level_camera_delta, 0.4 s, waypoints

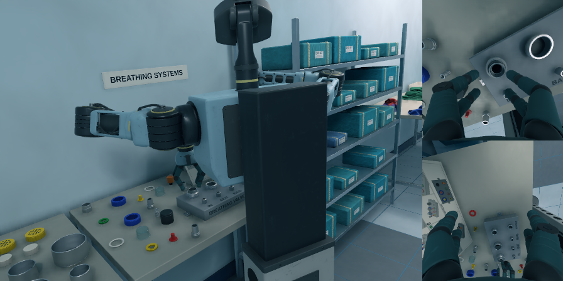R 165 290 1254, 0 100 0, 51 0 -86, 112, tips 19 -66 131, 19 66 131, -19 66 131, -19 -66 131. L -118 426 1022, 0 100 0, 97 -1 23, 44, tips 19 30 131, 19 -30 131, -19 -30 131, -19 30 131. Base. Camera 525, -2 25 97, 100 9 0

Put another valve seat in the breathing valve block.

R499500499 L397475510499462501501t500501500i500500500m500499500r500501500 B500500500
